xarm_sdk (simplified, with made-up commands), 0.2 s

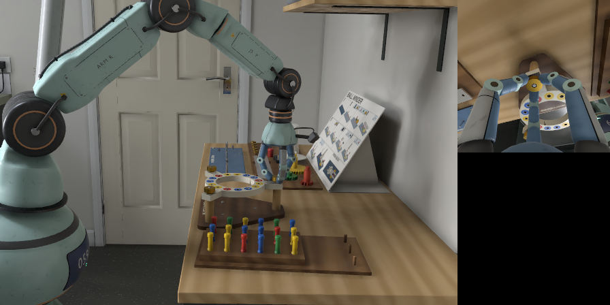R 513 230 105, 0 1 -100, -80 -60 0, 21, tips 0 -18 146, 17 9 146, -16 10 147. Base. Camera 350 -990 485, 2 97 -25, 100 -2 2
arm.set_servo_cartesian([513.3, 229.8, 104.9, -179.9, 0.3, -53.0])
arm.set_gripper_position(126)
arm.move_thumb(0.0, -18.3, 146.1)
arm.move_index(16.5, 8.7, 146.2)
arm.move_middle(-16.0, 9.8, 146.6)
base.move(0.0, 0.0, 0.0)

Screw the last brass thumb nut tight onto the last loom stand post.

arm.set_servo_cartesian([514.0, 229.2, 106.8, -179.8, 0.3, -52.1])
arm.set_gripper_position(38)
arm.move_thumb(0.0, -14.8, 144.6)
arm.move_index(11.5, 6.7, 144.2)
arm.move_middle(-11.0, 7.8, 144.6)
base.move(0.1, 0.0, 0.0)
